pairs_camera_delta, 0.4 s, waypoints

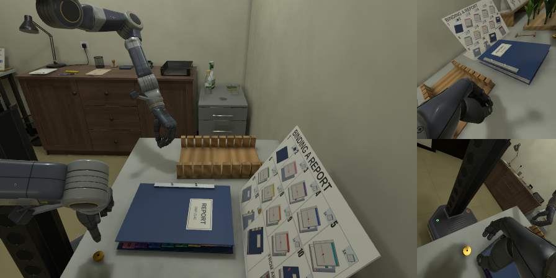R -269 211 570, 0 88 48, -51 -42 75, 40, tips 15 20 124, 24 74 125, 6 75 125, -10 40 66, -21 39 60. L -184 19 930, -21 94 27, -87 -30 40, 0, tips 15 -42 124, 22 -51 126, 4 -49 125, -12 -51 122, -28 -53 109. Base. Camera 561, 1 -88 -48

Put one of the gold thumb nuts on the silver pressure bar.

R: position x=-6 y=+36 z=+8 rotation rx=-0.3 ry=-0.6 rz=+0.1 grip=+2 thumb thumb_x=+0 thumb_y=-1 thumb_z=+0 index index_x=-1 index_y=+1 index_z=+0 middle middle_x=+0 middle_y=+1 middle_z=+0 ring ring_x=+1 ring_y=+0 ring_z=+0 little little_x=+0 little_y=+0 little_z=+0 | L: position x=+1 y=+0 z=+1 grip=+1 thumb thumb_x=+0 thumb_y=-3 thumb_z=-1 index index_x=+0 index_y=+2 index_z=-1 middle middle_x=+0 middle_y=+0 middle_z=+0 little little_x=+0 little_y=+0 little_z=+0 | base forward=+0 left=+0 turn_left=+0.0
